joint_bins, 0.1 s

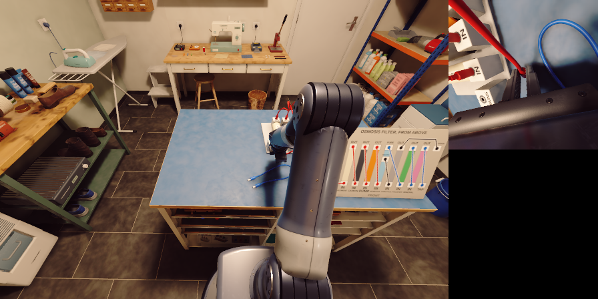R joints 6 44 93 -33 25 -67, 576 -109 40, 35 -27 -90, -94 -3 -35, 13. Torso joints 517. Base. Camera 21 154 692, 68 1 -74, 2 -100 0

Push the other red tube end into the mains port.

126 124 127 129 136 126 0 128 128 128 128
